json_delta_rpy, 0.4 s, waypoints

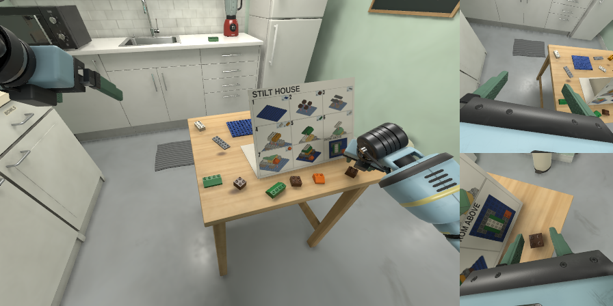R 681 -399 56, 47 -37 -80, -60 -80 2, 52. L 532 325 335, 73 11 -67, 15 -99 1, 110. Base. Camera 227 8 478, 74 7 -67, 9 -100 0

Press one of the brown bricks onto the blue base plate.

{"right": {"position": {"x": 0.8, "y": 3.3, "z": -9.8}, "rotation": {"roll": -0.5, "pitch": -0.1, "yaw": -0.3}}, "left": {"position": {"x": -0.2, "y": 0.1, "z": 0.0}}}
